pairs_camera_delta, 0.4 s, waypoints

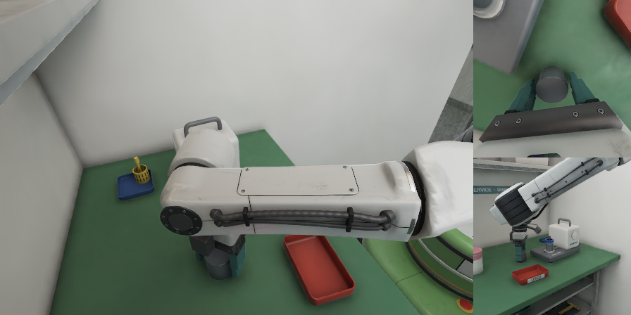R -32 187 488, 5 80 60, 89 23 -40, 66. Base. Camera 466, -5 -80 -60

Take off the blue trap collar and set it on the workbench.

position x=-2 y=-62 z=-32 rotation rx=+0.5 ry=+7.7 rz=+5.8 | base forward=+0 left=+0 turn_left=+0.0
